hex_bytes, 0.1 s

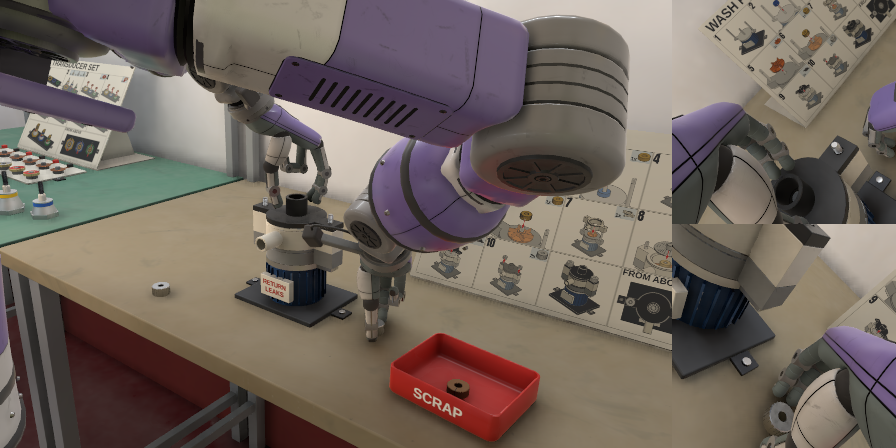R 63 401 728, 0 100 0, 19 0 98, 37, tips 14 21 125, 24 73 125, 7 73 125, -10 40 66. L -52 250 824, 0 100 0, -85 0 -53, 44, tips 15 -17 125, 24 -76 126, 6 -76 125, -10 -41 66. Base. Camera 416, 1 33 94, 100 -3 0

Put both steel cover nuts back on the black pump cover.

8008008008008008009CD8008008008008008008008008008008008007EE8247848028008188AB800800800800800800800800800800800800800800800
